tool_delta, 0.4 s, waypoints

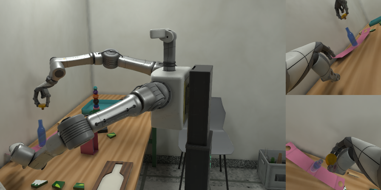R -594 457 1526, -1 100 -5, -95 1 30, 39, tips 14 22 134, 25 78 135, 7 78 135, -11 47 60. L -598 642 1206, -22 85 48, 55 51 -66, 64, tips 12 -11 134, 26 -91 135, 7 -91 135, -11 -43 71. Base. Camera 1494, 0 26 97, 100 1 0

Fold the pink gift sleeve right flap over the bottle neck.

R496508506499494500486t502539486i498479494m500481494r500500500 L486508507494497500501t500500500i500500500m500500500r500500500 B500500500
